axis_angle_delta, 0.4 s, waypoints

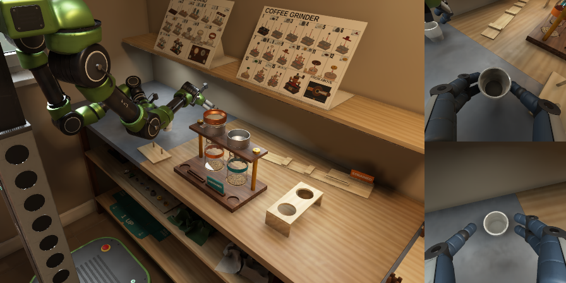R 795 32 890, 73 -9 -68, -14 -99 -2, 65, tips 0 -41 145, 12 40 147, -12 41 147. L 528 53 888, 44 -63 -64, -82 -58 0, 44, tips 0 30 145, 12 -31 147, -12 -31 147. Base. Camera -250 -1098 1623, 58 62 -52, 73 -68 0

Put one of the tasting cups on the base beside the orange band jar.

right position: 1.1 -0.2 -0.7; rotation: 0.07 1.00 0.03 6.7; gripper: 6.5; thumb: 0.0 0.0 0.0; index: 0.0 0.0 0.0; middle: 0.0 0.0 0.0
left position: 0.0 0.0 0.0; gripper: 2.9; thumb: 0.0 -1.1 -0.3; index: 0.0 0.9 -0.2; middle: 0.0 1.0 -0.2
base: 0.0 0.0 0.0
